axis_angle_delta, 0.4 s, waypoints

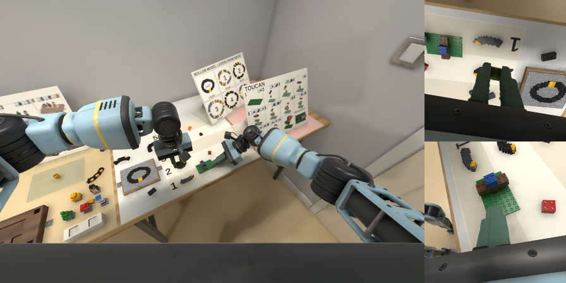R 532 -12 18, -23 76 -60, 96 28 0, 0. L 460 125 124, -1 1 -100, -39 92 1, 14. Base. Head 0 48. Camera 149 0 587, 67 0 -74, 0 -100 0

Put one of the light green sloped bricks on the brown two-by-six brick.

right position: -0.1 0.0 -0.5; rotation: -0.98 -0.13 0.12 0.5
left position: 3.8 -8.5 -2.7; rotation: -0.09 -0.10 0.99 3.8; gripper: 0.1
base: 0.0 0.0 0.0
